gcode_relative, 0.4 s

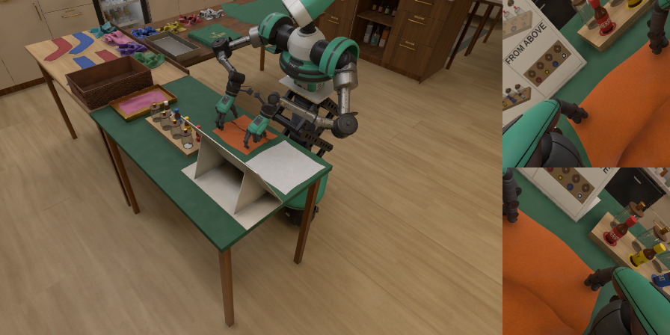R 464 -92 845, -13 -1 -99, 99 10 -13, 94, tips 15 -8 124, 24 101 125, 7 101 125, -10 40 66, -21 40 59. L 459 107 845, -12 1 -99, -99 8 12, 94, tips 15 7 124, 23 -101 126, 6 -101 125, -10 -40 66, -22 -39 60. Base. Camera 1266 962 1792, -49 -53 -69, -75 66 2

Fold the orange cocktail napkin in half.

T1 G91 G1 X2.3 Y-0.5 Z-0.3 A-0.2 B2.3 C0.2 S93.5
T2 G91 G1 X3.8 Y-0.2 Z0.6 A0.3 B1.9 C0.8 S93.9
